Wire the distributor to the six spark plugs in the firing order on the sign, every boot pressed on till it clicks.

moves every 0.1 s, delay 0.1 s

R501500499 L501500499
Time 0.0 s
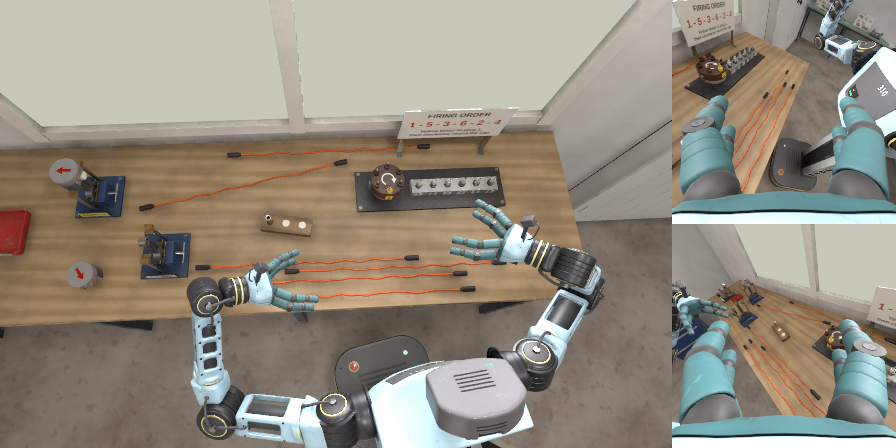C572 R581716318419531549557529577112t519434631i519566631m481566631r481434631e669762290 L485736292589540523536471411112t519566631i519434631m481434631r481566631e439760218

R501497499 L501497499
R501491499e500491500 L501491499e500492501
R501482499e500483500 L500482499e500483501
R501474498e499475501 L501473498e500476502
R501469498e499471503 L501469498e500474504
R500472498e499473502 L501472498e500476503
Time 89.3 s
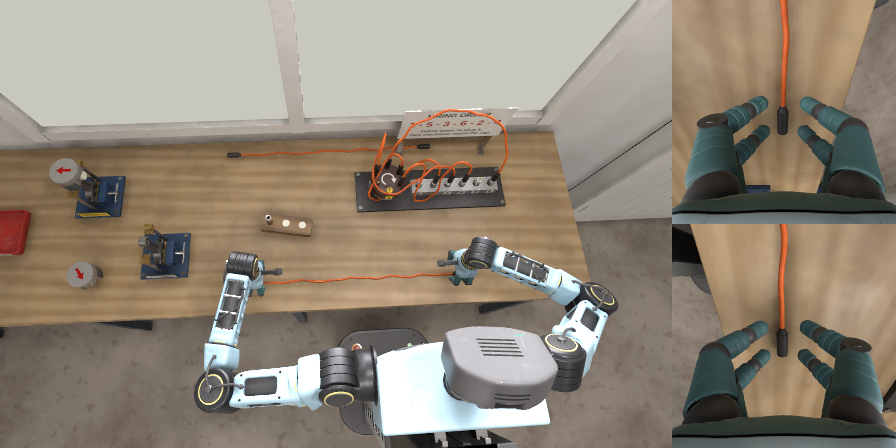C572 R603812313499600500495500600032t518476631i519524631m481524631r481476631e672760279 L446813305500600500505500400032t518524631i519476631m481476631r481524631e442746230

hold
R500503498501501500500t500503500i500496500m500497500r500503500 L500502499500501500500t500499500i500501500m500501500r500499500
R499506498t500509498i500486496m500486496r500514496 L500505499t500490497i500515495m500516495r500485495
R499512498t500503500i500497500m500497500r500503500 L500511500t500497500i500504500m500504500r500497500
R499516498500501499500t500512496i500482493m500482493r500519493 L501515500t500486495i500521492m500521492r500479492
R499519498t500498501i500504502m500504502r500496502 L501517500t500502502i500496502m500495502r500504502
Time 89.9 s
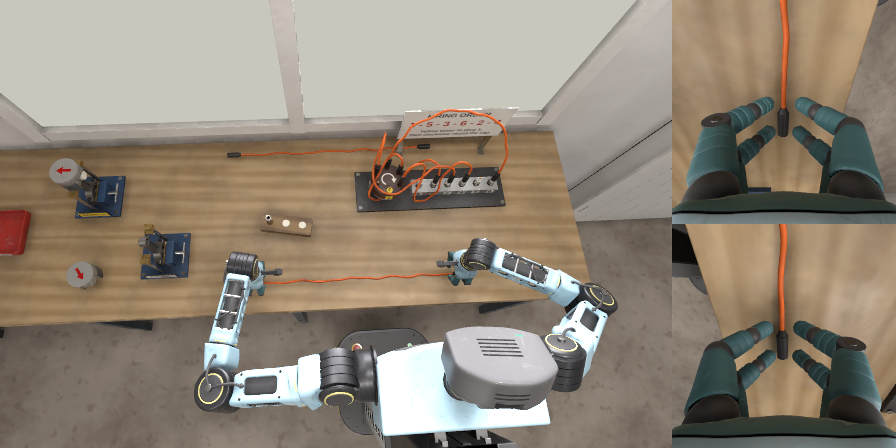C572 R603814313500600500496499600018t518482630i519517629m481516629r481484629e672761278 L446814305500600500504500400018t518518630i519484629m481484629r481516629e441746230

R499518498 L501516499501501500500t500504502
R500515498r500490503e500501499 L501515499
R501513498 L501512499
R501510499 L501510499
R501509499t500504500i500495500m500495500r500505500 L501508499t500494500i500505500m500505500r500495500
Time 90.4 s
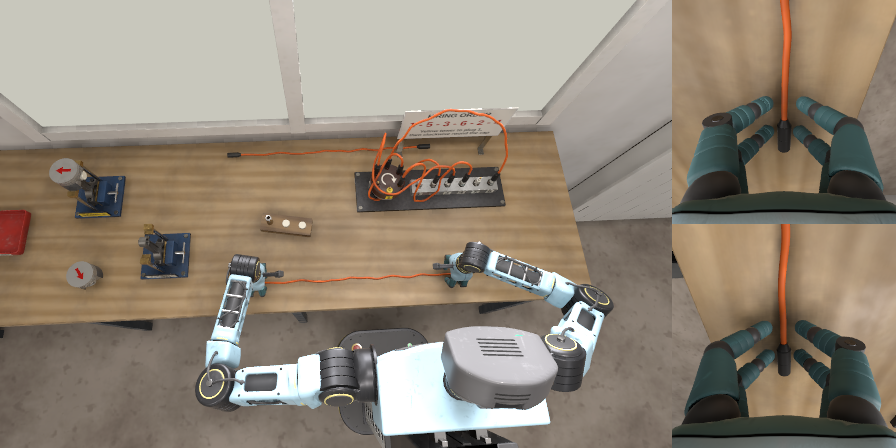C572 R603822312501600500497500600023t518480631i519520631m481519631r481480631e671763278 L446822306500600500503500400024t518520631i519481631m481480631r481519631e442747232

R501506500r500505500 L500506499i500505500r500495500e500501502
R501507499 L500506499i500505500r500495500e499499502
R501507501500500500500t500505500i500495500m500495500r500505500 Lt500494500i500505500m500505500r500495500
Ri500495500m500495500 Lt500494500i500505500m500505500r500495500
Rt500505500i500495500r500505500 Li500505500m500501500r500499500
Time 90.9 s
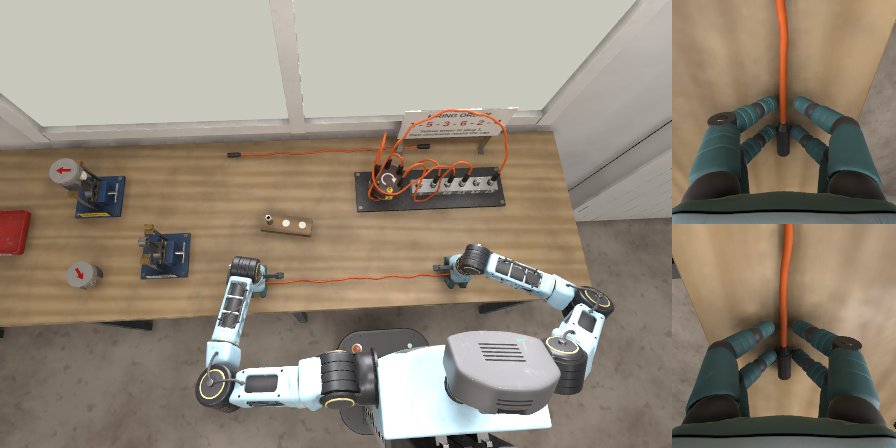C572 R603823311500600501497499600016t518483631i519516631m481516631r481483631e670763277 L446823305500600500503500400015t518517632i519486631m481483631r481515631e442746232

Rt500505500i500495500m500494500 L500507501500499500500t500494499i500505500
Rt500505500i500495500 Lt500494500i500505500
Rt500505500i500495500m500499499r500501500 Li500505500
Rt500505500i500494500m500499499 Lt500494500i500506500r500499500
Rt500506499 Lt500493499
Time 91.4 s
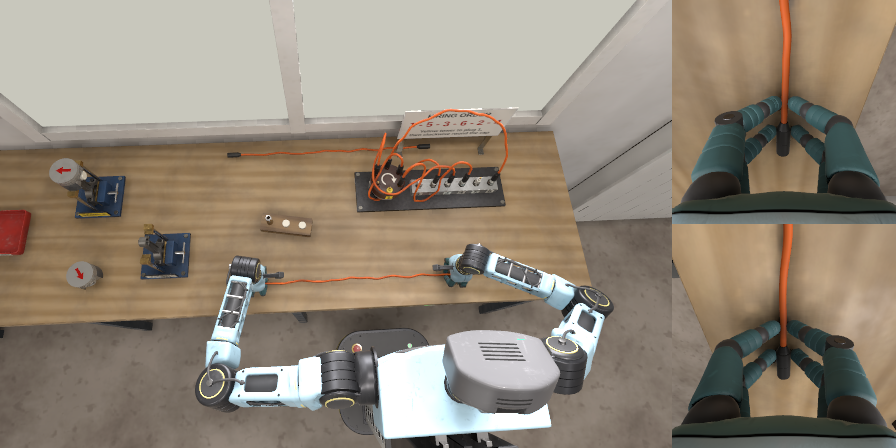C572 R603823312500600501496499600005t518489631i519511632m481515632r481484631e670763278 L446823305500600500503500400005t518512632i519490632m481484631r481516632e441746233

Rt500506499i500493499 L500507501t500492499i500508499
R500507501t500507499i500492499 L500507501t500491499i500506499
R500505501 L500505501t500489495i500514493m500512495r500488495
R500501501t500509496i500486494m500489496r500511496 L500501501t500475485i500535477m500533482r500466481
R500495501t500524486i500466477m500468482r500533482 L500494502t500464473i500548456m500546463r500453463
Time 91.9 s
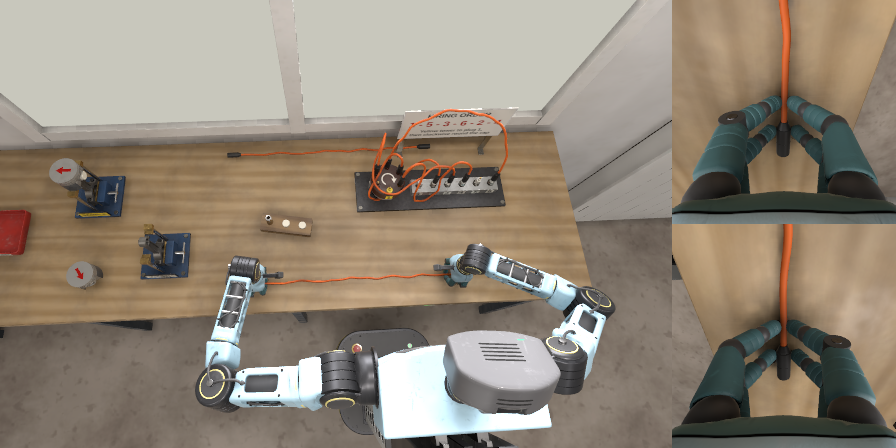C572 R603822312499600501497499600004t518490633i519510633m481515631r481483631e671763277 L446822305501600500504500400004t518511633i519490633m481484631r481515631e441746232

R500487501t500535475i500453457m500454464r500546464 L501486501t500460469i500550449m500548457r500451456
R500477500t500539470i500450449m500452457r500548457 L502476499
R499471498 L503471497
R499472497 L503472497
R498477498 L503477499
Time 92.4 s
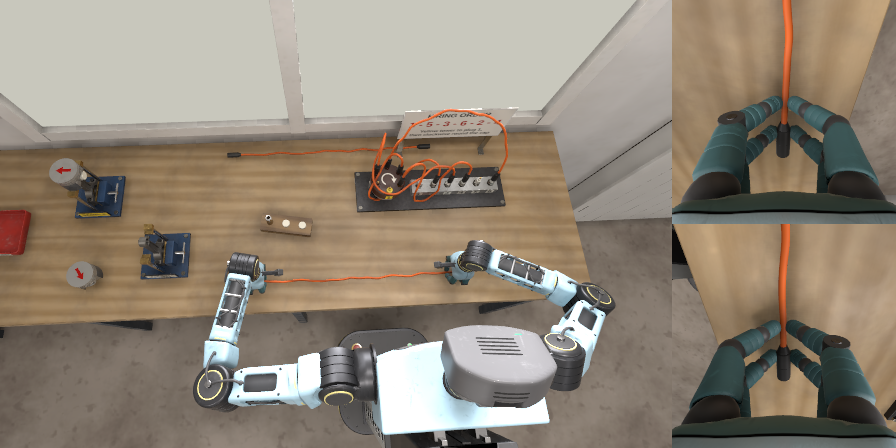C572 R602816312500600501497499600003t518490632i519509632m481512631r481486631e671762278 L446816306500600500504500400003t518511632i519491632m481487630r481513631e441745231

R499486500 L503485500
hold
hold
hold
hold
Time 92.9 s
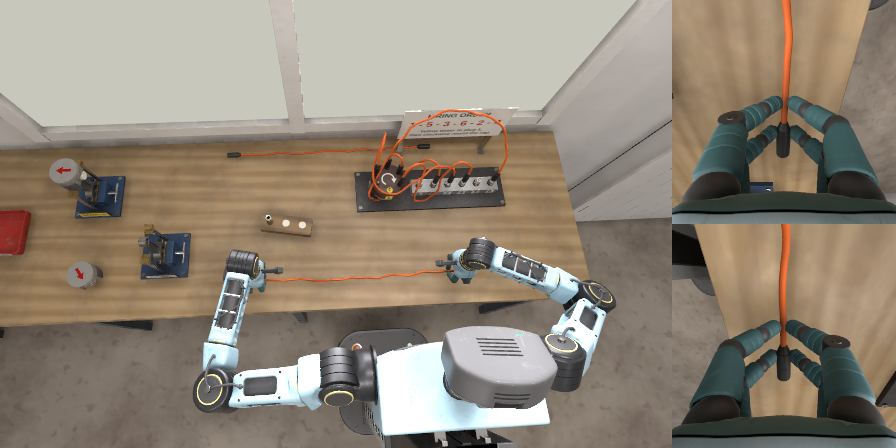C572 R602810312500600501497499600003t518490632i519509632m481512631r481486631e671761280 L447810306500600500504500400003t518511632i519491632m481487630r481513631e441744230

R503493501501501501500 L502493500501499499500
R506486503502503502500 L505486503502498498500
R514477509505507505500 L512477509506494495500
R521472515507511507500 L520471515509491492500
R529468523509513510500 L530468523511488489500
R532467528511515511500 L538467529511487487500
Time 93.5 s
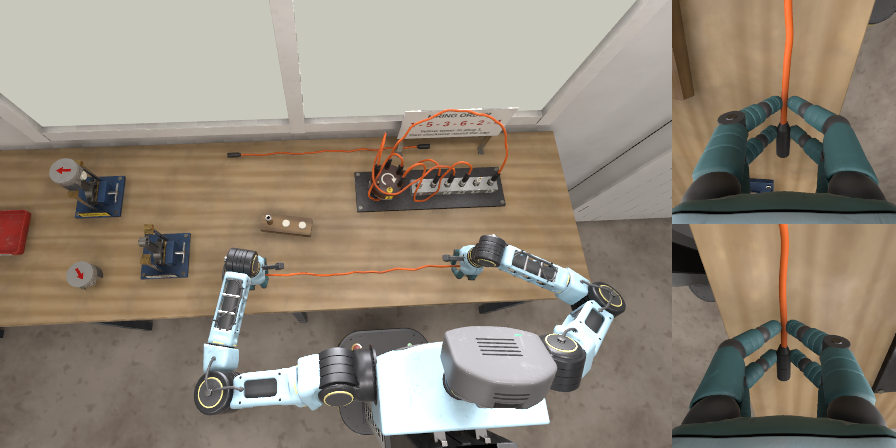C572 R605803315495600505504495600003t518490632i519509632m481512631r481486631e675756277 L450803309505600506510506401003t518511632i519491632m481487630r481513631e442746229

R532469532511515512500 L544468533511487486500e496492516
R528472533511515512500 L547470533511487486500
R523475533512514513500 L550471532511487485500
R519479531512514514500 L551473530511487484500
R514482530513514514500 L552474529511488484500
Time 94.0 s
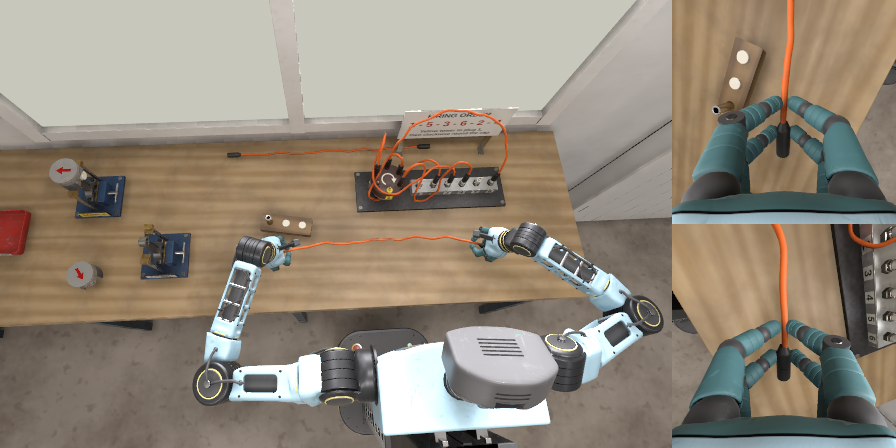C572 R617790330481595523528483594003t518490632i519509632m481512631r481486631e686744268 L469790324521595525532518407003t518511633i519491632m481487630r481513631e440743235

R511484529513514515500 L553476527512489484500
R507487528513514515500 L553478526512489484500
R506490528513513515500 L552480526512489483500
R505492527514513515500 L550482526512490483500
R505493527514513514500 L548485526512490483500
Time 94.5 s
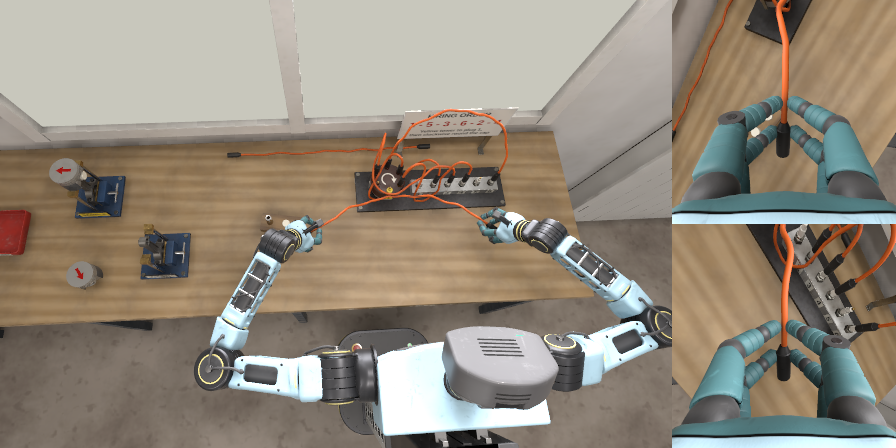C572 R621783344468583545552475582003t518490632i519509632m481512631r481486631e690737262 L492779337535582545552523418003t518511633i519491632m481487630r481513631e441745243

R505495526514513514500 L546488525512491483500
R505498526514513514500 L544490525512491483500
R505501526515512515500 L542494524512491483500
R506505526515512515500e497513500 L540498524512491484500
R507507526515512515500e495519501 L538500524512491484500
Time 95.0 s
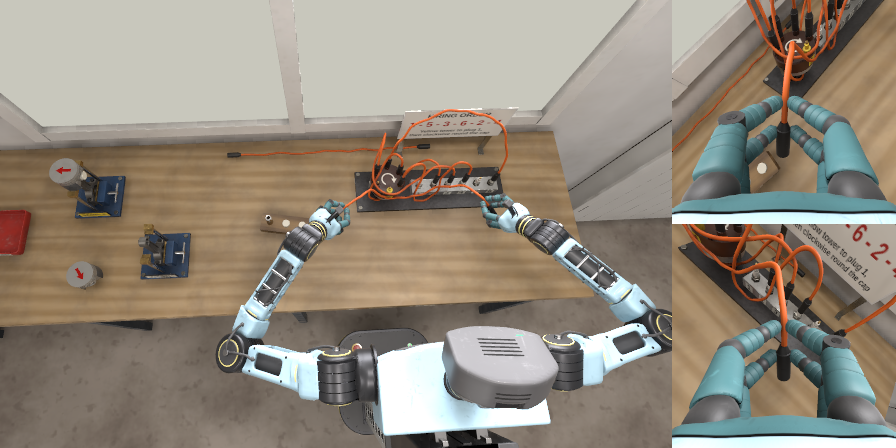C572 R623781357463564568572474564003t518490632i519509632m481512631r481486631e690737259 L511774349545563563569521430003t518511633i519491632m481487630r481513631e449760251

R507508525515513514500 L537501524513491484500
R506507525515513514500 L535502524513490484500
R506507525515513514500 L532503524513490485500
R507507525515513514500 L529503524513491485500
R507507525514513514500 L526503523512491485500
